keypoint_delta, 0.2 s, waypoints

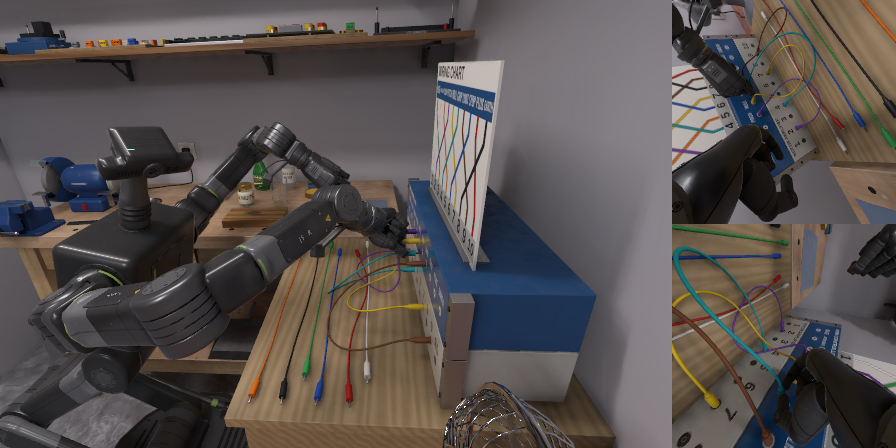R 140 373 667, 78 61 -14, 6 16 99, 1, tips 16 35 106, 19 56 108, 7 45 62, -11 43 55, -22 42 50. L 6 318 925, 61 56 56, -48 -30 82, 12, tips 17 -28 106, 17 -66 108, 7 -44 74, -10 -40 66, -21 -39 60. Base. Camera 513, -2 41 91, 100 4 0

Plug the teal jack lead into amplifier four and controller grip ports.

R503500500501501505500500496t501506497i501493496m500500501r500500500l501500500 L500500500498499504502501496t500501500i500500500m500500500r500500500l500500500 B500500500
